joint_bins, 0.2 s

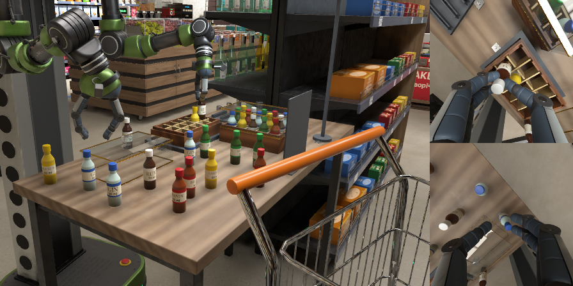R joints 22 -5 116 27 -93 124, 422 -323 1004, -12 -10 -99, -76 -63 16, 32, tips 0 -25 146, 12 24 147, -12 24 147. L joints 10 -4 110 28 -94 120, 441 253 982, -12 13 -98, 55 -82 -17, 4, tips 0 11 143, 12 -11 146, -12 -10 146. Torso joints 788. Base. Camera 1004 -1033 1283, -35 88 -32, 93 37 3

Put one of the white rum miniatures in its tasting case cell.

128 128 128 128 128 128 66 128 128 128 128 128 128 128 128 128 128 127 116 128 139 122 0 128 128 128 128 128 128 128 128 128 128 128 128 128
